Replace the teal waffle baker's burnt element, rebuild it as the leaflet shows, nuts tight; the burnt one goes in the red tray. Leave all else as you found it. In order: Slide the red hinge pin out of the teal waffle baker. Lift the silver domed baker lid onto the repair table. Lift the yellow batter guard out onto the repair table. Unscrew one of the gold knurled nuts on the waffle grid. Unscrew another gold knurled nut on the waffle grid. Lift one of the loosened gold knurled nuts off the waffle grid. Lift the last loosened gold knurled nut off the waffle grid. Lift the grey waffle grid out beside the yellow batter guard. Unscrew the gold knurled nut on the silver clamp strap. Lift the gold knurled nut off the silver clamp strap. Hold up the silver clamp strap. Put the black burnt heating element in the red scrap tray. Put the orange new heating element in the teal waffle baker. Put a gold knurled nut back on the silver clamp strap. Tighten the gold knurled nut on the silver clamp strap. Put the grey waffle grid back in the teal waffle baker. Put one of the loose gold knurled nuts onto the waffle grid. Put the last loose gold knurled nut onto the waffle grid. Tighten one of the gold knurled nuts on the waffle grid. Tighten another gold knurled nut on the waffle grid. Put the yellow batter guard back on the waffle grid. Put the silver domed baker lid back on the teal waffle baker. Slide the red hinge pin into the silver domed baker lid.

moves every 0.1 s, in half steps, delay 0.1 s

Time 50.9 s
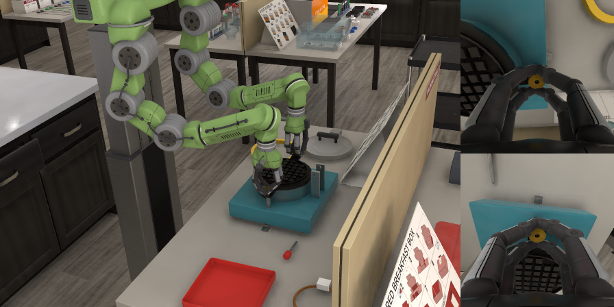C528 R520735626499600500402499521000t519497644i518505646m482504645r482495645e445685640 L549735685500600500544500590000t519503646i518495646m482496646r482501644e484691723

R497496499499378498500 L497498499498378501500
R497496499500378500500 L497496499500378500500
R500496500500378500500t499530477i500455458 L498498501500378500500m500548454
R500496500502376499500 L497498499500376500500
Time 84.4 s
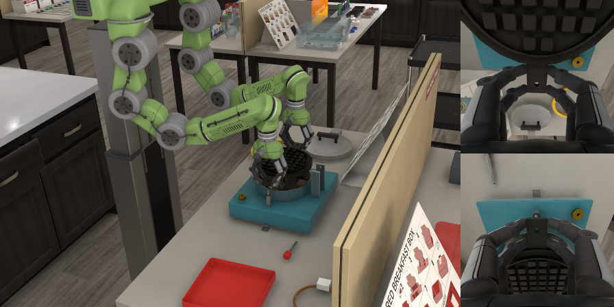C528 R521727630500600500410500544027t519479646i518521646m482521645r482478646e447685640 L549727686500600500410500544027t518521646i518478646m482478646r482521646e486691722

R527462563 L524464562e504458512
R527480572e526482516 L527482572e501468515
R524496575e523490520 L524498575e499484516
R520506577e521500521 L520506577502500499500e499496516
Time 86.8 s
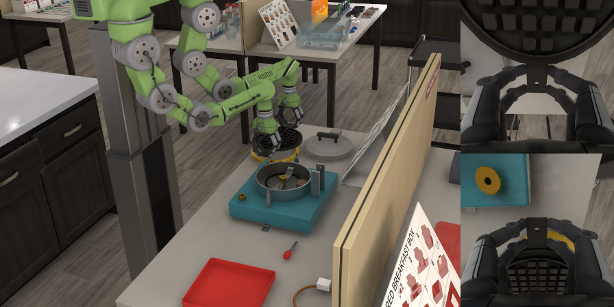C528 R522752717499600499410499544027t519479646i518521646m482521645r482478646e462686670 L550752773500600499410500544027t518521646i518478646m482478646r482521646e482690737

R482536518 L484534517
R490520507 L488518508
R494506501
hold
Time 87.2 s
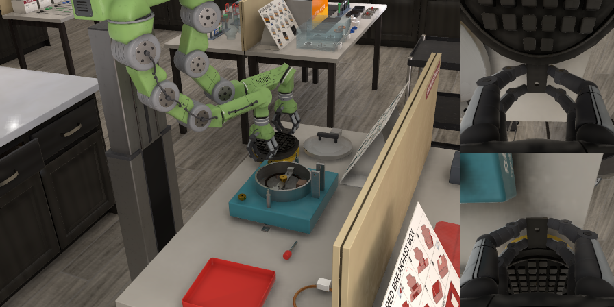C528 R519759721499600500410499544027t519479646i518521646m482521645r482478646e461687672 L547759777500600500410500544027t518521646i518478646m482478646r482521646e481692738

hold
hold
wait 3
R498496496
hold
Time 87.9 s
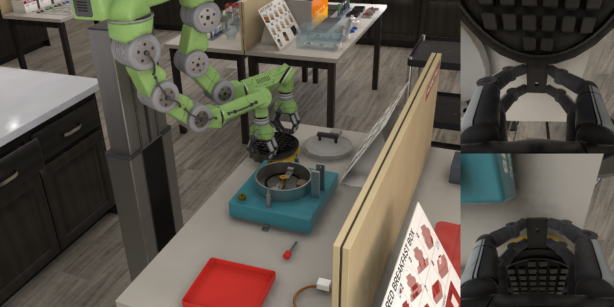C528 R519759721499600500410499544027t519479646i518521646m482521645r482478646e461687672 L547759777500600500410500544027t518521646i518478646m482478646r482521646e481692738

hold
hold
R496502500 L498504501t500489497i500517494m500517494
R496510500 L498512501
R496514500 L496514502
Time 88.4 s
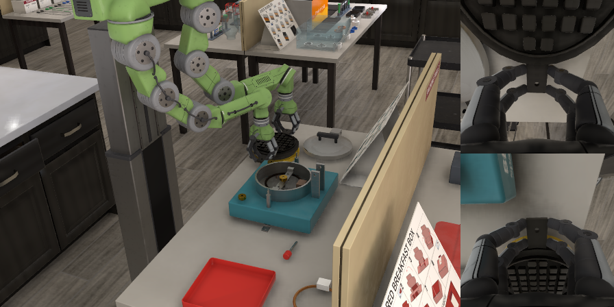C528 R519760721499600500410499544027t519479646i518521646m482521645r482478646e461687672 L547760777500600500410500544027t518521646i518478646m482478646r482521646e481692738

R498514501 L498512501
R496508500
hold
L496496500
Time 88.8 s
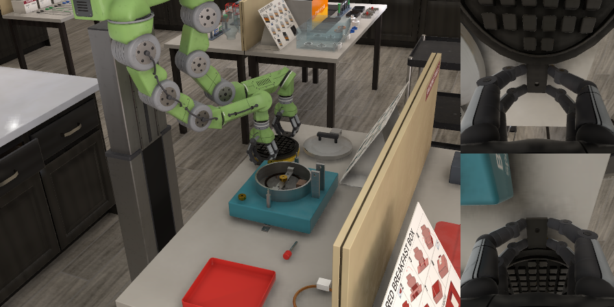C528 R519763721499600500410499544027t519479646i518521646m482521645r482478646e461687672 L547763777500600500410500544027t518521647i518478646m482478646r482521646e481693738

hold
R496498497t500508497i500488496m500490497r500512496 L497498499t500492497i500513496m500513496r500488496
Rt500503499i500496499m500496499r500504499 Lt500497499i500504499m500504499r500496499
R497496499t500499500i500501500m500501500r500499500 L498496501t500501500i500499500m500499500r500501500
Rt500499500i500501500m500501500r500499500 Lt500501500i500499500m500499500r500501500
R499494498t500498500i500502500m500502500r500498500 L497494499t500502500i500498500m500498500r500502500
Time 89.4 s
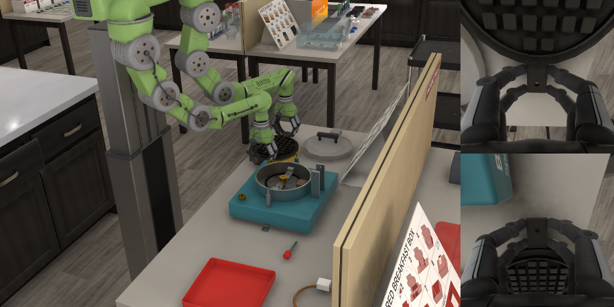C528 R519763721499600500410499544028t519478646i518522646m482522646r482477646e461687672 L547763777500600500410500544028t518522647i518478646m482477646r482522646e481693738

R497484495500504500500t500498500i500502500m500502500r500498500 L503486496t500502500i500498500m500498500r500502500
R500470491499512498500t500494500i500506500m500506500r500494500 L508474489t500506500i500495500m500495500r500506500
R501448484500522500500t500489500i500511500m500512500r500489500 L520456472t500511500i500489500m500489500r500511500
R504426476500532500500t500489500i500511500r500489500 L529444454t500513500i500489500m500489500r500513500
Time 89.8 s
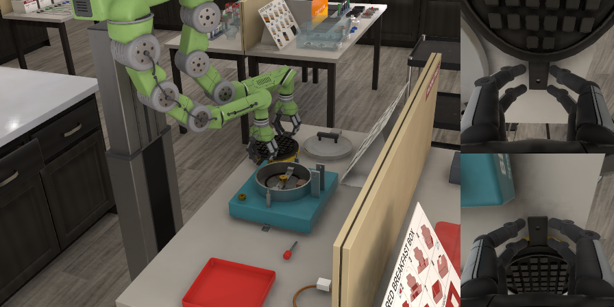C528 R519760721500600500412500547035t519474646i518525646m482525646r482474646e461688671 L548760777500600500410500544035t518526647i518475646m482474646r482525647e482692738

R504420462498548501500m500508500 L533442432t500508500r500509500
R507426452498564501500 L533446414
R512438438499586503500 L529446405i500498500r500501500
R515450428499602503500 L523448402
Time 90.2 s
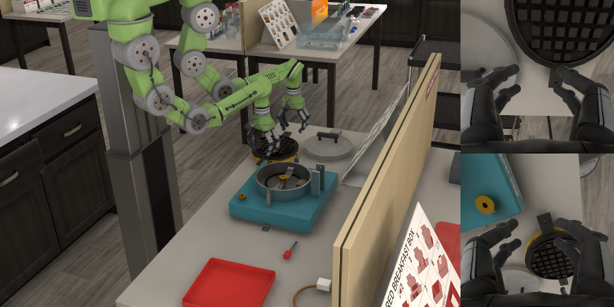C528 R521744714500600500432500573056t519464646i518536646m482536646r482464646e459688667 L555749764500600501410500544057t518537647i518464646m482464646r482537647e483690736

R515458423498610501500 L519448399
R515464421498610501500 L515448399
R516472420498610501500 L508448400
R516482420498612501500 L503450398
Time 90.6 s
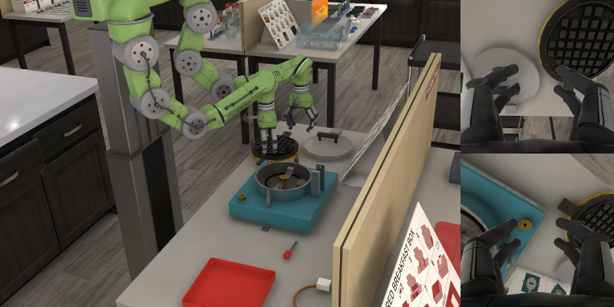C528 R524736700500600501492499600056t519464646i518536646m482536646r482464646e459689661 L560739746500600501410500544058t518537647i518464646m482464646r482537647e484688733

R516488420498612501500 L500450397
R515494421500610500500 L497448399
R515498421500610500500 L495450404e513472482
R515502421498610501500 L493456414
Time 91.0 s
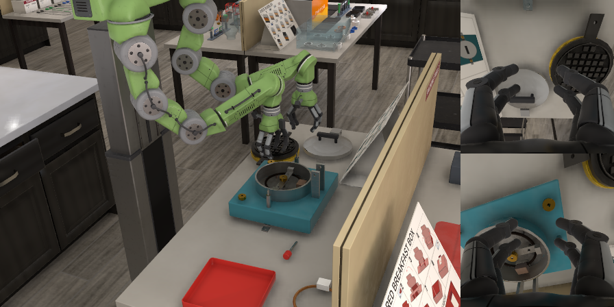C528 R529732682500600501573499568056t519464646i518536646m482536646r482464646e459690655 L561728722500600501410500544058t518537647i518464646m482464646r482537647e487685730

R515504423498610501500 L493468436
R515508423500608500500 L496478460
R514508430499598498500 L497490481
R511506441497584499500
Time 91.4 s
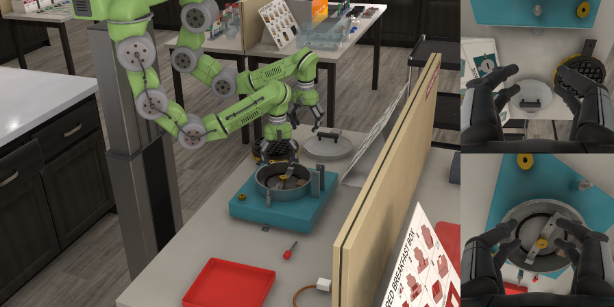C528 R532733665500600501600500494056t519464646i518536646m482536646r482464646e460692650 L560721708500600501410500544058t518537647i518464646m482464646r482537647e489681727

R506504459498560501500
R504500476500536500500
R501500488499518498500
hold
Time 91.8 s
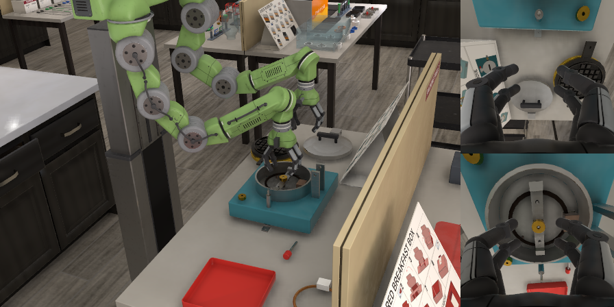C528 R534735656500600501587501450057t519464646i518536646m482536646r482464646e461693647 L560720707500600500410500544058t518537647i518464646m482464646r482537647e489681726

hold
hold
hold
R497506499t500502501i500498501m500498501r500502501 L497498499
R497512499t500508501i500492501m500492501r500508501
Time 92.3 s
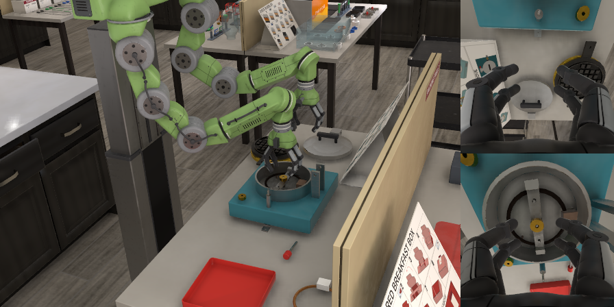C528 R535735656500600500585500448057t519464646i518536646m482536646r482464646e460693647 L560720707500600500410500544058t518537647i518464646m482464646r482537647e489681726

R497516499t500512500i500488500m500488500r500512500
R497518499t500512500i500488500m500488500r500512500
R497520499t500513500i500487500m500487500r500513500
R497520499t500512500i500488500m500488500r500512500
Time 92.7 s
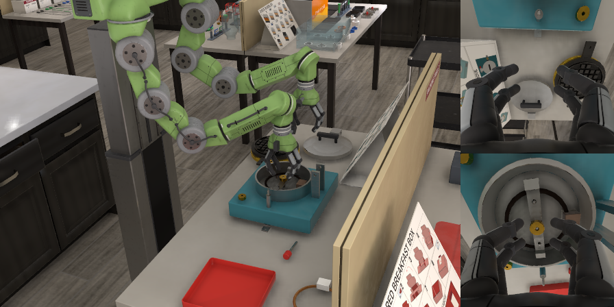C528 R535738656500600500585500448036t519474647i518526647m482526647r482473647e460693647 L560720707500600500410500544058t518537647i518464646m482464646r482537647e489681726

R497518499t500503499i500495499m500495499r500505499
R497514499t500508497i500489496m500489496r500511496
R497508499500500500500t500502500i500497500m500497500r500503500
Rt500505499i500494499m500494499r500506499
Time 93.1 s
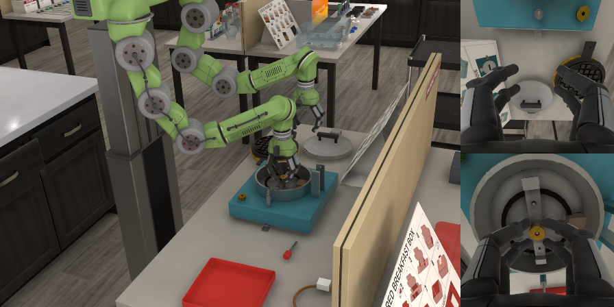C528 R535742656500600500585500448015t519484646i518516646m482516646r482484646e459694647 L560720707500600500410500544058t518537647i518464646m482464646r482537647e489681726

Rt500506498i500491497m500491497r500509497
Rt500499500i500500501m500500501r500500501
Rt500499502i500502502m500502502r500498502
R497500499500498500500t500500502i500505502m500501502r500495502
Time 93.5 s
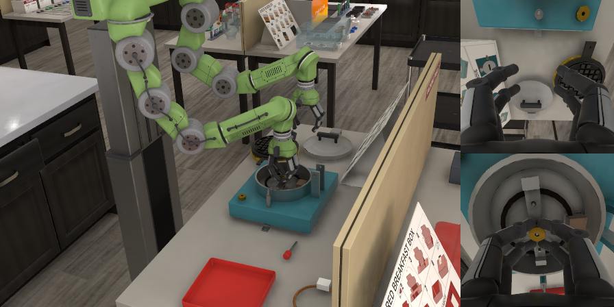C528 R535743656500600500585500448002t519490644i518509644m482508644r482491644e459694647 L560720707500600500410500544058t518537647i518464646m482464646r482537647e489681726

R497502499500496500500i500503501m500497501r500497501
Rt500505500
R497498499500498500500t500504500m500496500
R497498499500496500500t500505500m500495500
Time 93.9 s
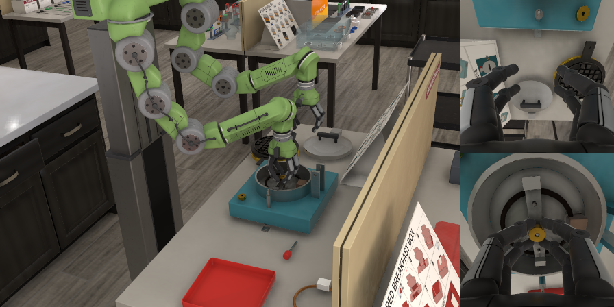C528 R535743656500600500586500450006t519491646i518513646m482509647r482487646e459694647 L560720707500600500410500544058t518537647i518464646m482464646r482537647e489681726

R497498499500488500500t500506497i500490496m500490495r500510496
R497500499502448499500t500518490i500472486m500473484r500528486
R497500499502406499500t499522487i500468482m500469480r500532482
R497498499500384500500t499523486i500469480m500467477r500532480
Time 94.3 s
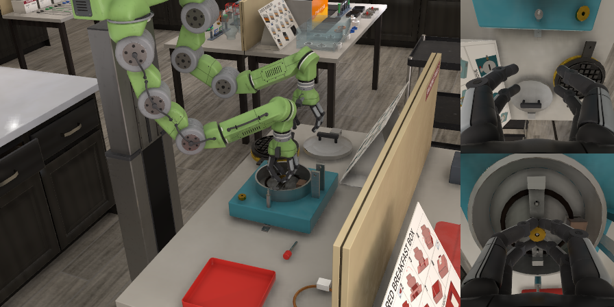C528 R535743655500600500593500464000t519496645i518507644m482504645r482492644e459694647 L560720707500600500410500544058t518537647i518464646m482464646r482537647e489681726

R497496499500378500500t499524484i500466476m500466473r500534476
R497496499500378500500t499527480i500463471m500462468r500537471
R497496499500378500500t499530477i500459466m500459462r500541466
R497498499500378500500t499531476i500457464m500457460r500542464
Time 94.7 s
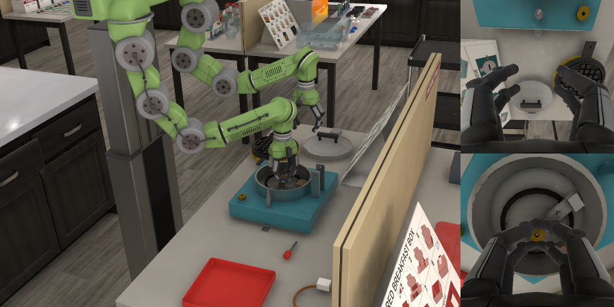C528 R535743656499600500588500548000t519498644i518505643m482501644r482494643e459693647 L560720707500600500410500544058t518537647i518464646m482464646r482537647e489681726

R497498499500378500500t499530476
R496496497499378498500
R496496497500376500500
R497498499500376500500i500457463m500457459
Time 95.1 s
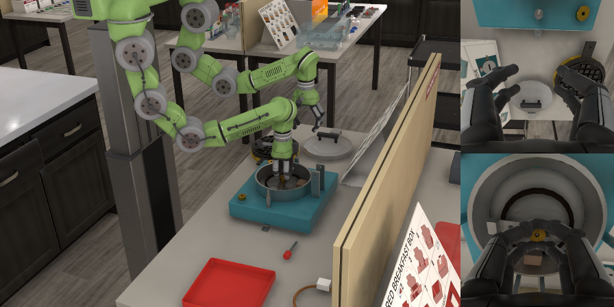C528 R535743656500600500519500598000t519499644i518505643m482502644r482495643e459692647 L560720707500600500410500544058t518537647i518464646m482464646r482537647e489681726

R497498499500378500500
R496498497500378500500
R496498497500378500500
R496498497500378500500
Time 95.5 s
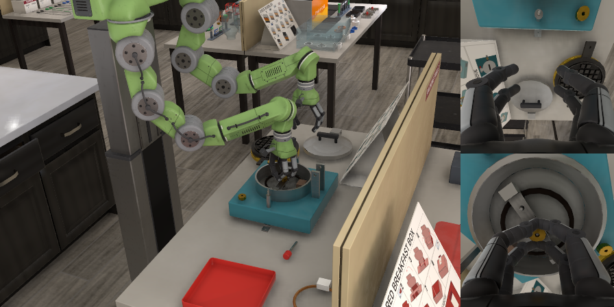C528 R535743656500600500444500583000t520499644i518505644m482502644r482495643e459691647 L560720707500600500410500544058t518537647i518464646m482464646r482537647e489681726

R496498497500378500500
R496498497500378500500m500456458
R496498497502378499500m500457459r500542464
R496498497502378499500
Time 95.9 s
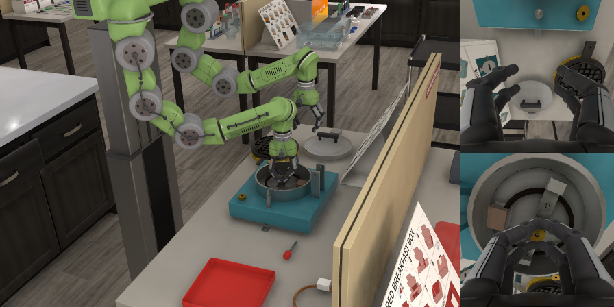C528 R535743656500600499400500498000t520500643i518506644m482501644r482495643e458689647 L560720707500600500410500544058t518537647i518464646m482464646r482537647e489681726

R499498498499378498500
R499498498499378498500
R496500497500376500500t498528478i500456461m500456458
R496500497500378500500
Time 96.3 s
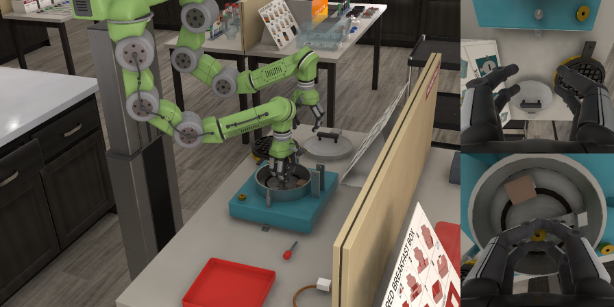C528 R535743656500600500438500421000t520502642i518507645m482502645r482495643e458688647 L560720707500600500410500544058t518537647i518464646m482464646r482537647e489681726

R498500496500378500500i500455460
R498500496500378500500m500455457
R498500496500386500500
R499500498500426500500i500454459
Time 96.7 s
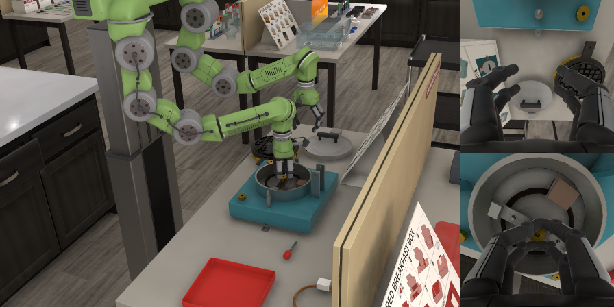C528 R534743656500600500522500402000t520502642i518508646m482503646r482495643e458685647 L560720707500600500410500544058t518537647i518464646m482464646r482537647e489681726

hold
hold
R499500498502500499500i500453458
hold
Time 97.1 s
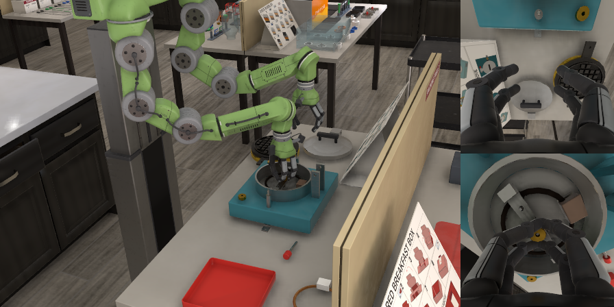C528 R534743656500600500552500415000t520502642i518509646m482503646r482495643e458685647 L560720707500600500410500544058t518537647i518464646m482464646r482537647e489681726

hold
R499498498500502500500t499527479i500453458m500455457r500542465
R499496498500504500500t499518487i500462471m500464471r500533477
Rt499500499i500484491m500488491r500511495
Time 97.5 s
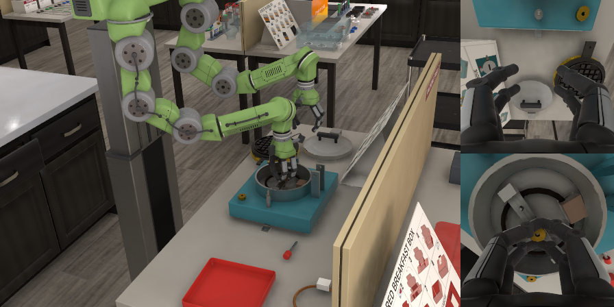C528 R534743656500600501553500415000t520502642i518509646m482503646r482495643e458685646 L560720707500600500410500544058t518537647i518464646m482464646r482537647e489681726

R499496498500512500500t499486504i500503499m500508500r500493503
R497498499500554500500t499486504i500505500m500510500r500491503
R498498501500596500500m500508501
R498498501500618500500t499494502i500505501r500493502
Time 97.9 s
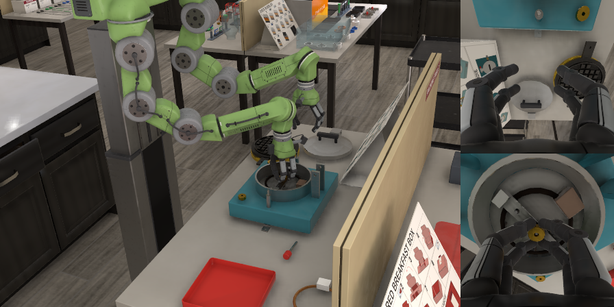C528 R534743655500600500529500404006t519489646i518511646m482510646r482490645e458685646 L560720707500600500410500544058t518537647i518464646m482464646r482537647e489681726

R497498499500622500500t499498501r500497501
R497500499500622500500i500501500
R496500502500622500500
R496500500500624500500r500501500
